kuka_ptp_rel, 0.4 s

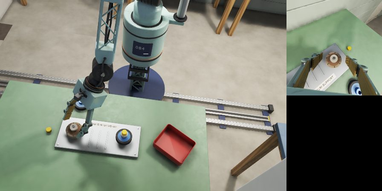R joints 13 40 120 -114 17 -38, 787 -270 92, 36 -35 -86, -70 -72 1, 104. Torso joints 157. Camera 1328 -9 1171, -58 3 -82, -9 99 11

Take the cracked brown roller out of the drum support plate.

PTP_REL {A1 0.17, A2 2.27, A3 0.27, A4 -8.56, A5 1.03, A6 8.52}
GRIP(92.6)
